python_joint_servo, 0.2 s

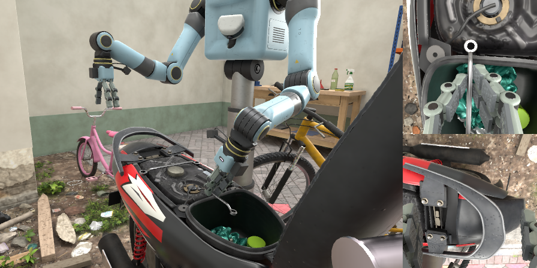R joints 29 0 86 0 -114 0, 515 -241 926, 0 0 -100, 0 -100 0, 104. L joints 13 15 68 43 -79 74, 450 260 738, 9 -46 -88, -99 6 -14, 6. Torso joints 536. Camera 946 731 1057, -68 -70 -22, -72 69 3
right.servo_j([0.511, 0.001, 1.500, 0.002, -1.998, 0.000])
right.gripper.move(0.104)
left.servo_j([0.223, 0.255, 1.190, 0.745, -1.379, 1.297])
left.gripper.move(0.006)
torso.move(0.536)

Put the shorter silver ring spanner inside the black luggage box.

right.servo_j([0.511, 0.000, 1.500, 0.000, -1.997, 0.000])
left.servo_j([0.176, 0.350, 1.178, 0.866, -1.329, 1.201])
left.gripper.move(0.000)
